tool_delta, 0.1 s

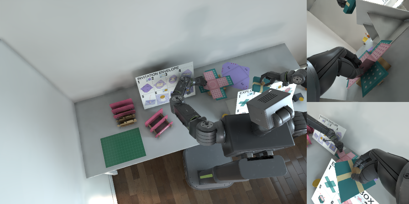R 616 1211 580, -35 91 -21, -52 0 86, 15, tips 12 24 104, 20 51 105, 4 53 104, -8 36 47, -19 35 43. L 306 1460 699, 48 86 17, -86 50 -11, 0, tips 12 -33 104, 20 -41 104, 5 -41 105, -9 -36 47, -18 -36 42. Base. Camera 1556, -5 93 36, 100 5 0

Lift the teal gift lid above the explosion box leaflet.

R500500500500500500485t502520493i498491497m500489495r500500500l500500500 L497499499500500500500t501471484i497508496m498518488r500500500l500500500 B500500500
